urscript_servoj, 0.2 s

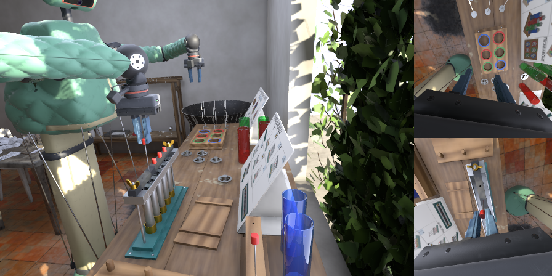R joints 107 75 -112 129 -91 83 -43, 577 -382 296, 1 -1 -100, -99 -12 -1, 12. L joints 114 90 -107 139 -85 95 -57, 465 433 369, 0 0 -100, 96 -27 0, 50. Torso joints 841. Camera 946 -962 510, -28 90 -32, 96 27 -7
servoj([1.8642, 1.3051, -1.9489, 2.2502, -1.5893, 1.4505, -0.7568]) # right
rq_move(226) # right
servoj([1.9954, 1.5791, -1.8663, 2.4302, -1.4799, 1.6540, -0.9911]) # left
rq_move(138) # left
set_torso([0.841])

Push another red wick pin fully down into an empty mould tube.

servoj([1.8198, 1.2994, -1.9821, 2.2438, -1.6470, 1.3944, -0.7505]) # right
rq_move(254) # right
servoj([1.9963, 1.5791, -1.8654, 2.4304, -1.4784, 1.6552, -0.9909]) # left
